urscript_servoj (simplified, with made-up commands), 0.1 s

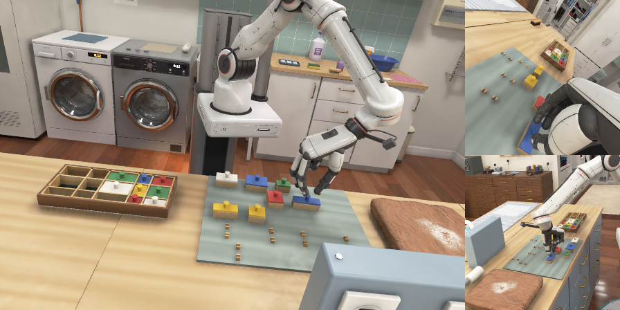R joints -26 36 93 -56 94 114, 578 123 78, 1 0 -100, -23 -97 0, 17, tips 22 47 176, 34 85 178, 9 85 177, -14 58 94, -30 56 85. Torso joints 589. Base. Camera 1259 -342 579, -84 26 -48, 23 96 12
servoj([-0.4529, 0.6220, 1.6179, -0.9845, 1.6343, 1.9898])
rq_move(224)
set_thumb([0.022, 0.047, 0.176])
set_index([0.034, 0.085, 0.178])
set_middle([0.009, 0.085, 0.177])
set_ring([-0.014, 0.058, 0.094])
set_little([-0.030, 0.056, 0.085])
set_torso([0.589])
set_base([0.000, 0.000, 0.0000])

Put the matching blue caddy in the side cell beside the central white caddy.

servoj([-0.4517, 0.6291, 1.6237, -0.9803, 1.6188, 2.0017])
set_thumb([0.022, 0.048, 0.176])
set_middle([0.009, 0.085, 0.178])
set_base([0.000, 0.000, -0.0001])
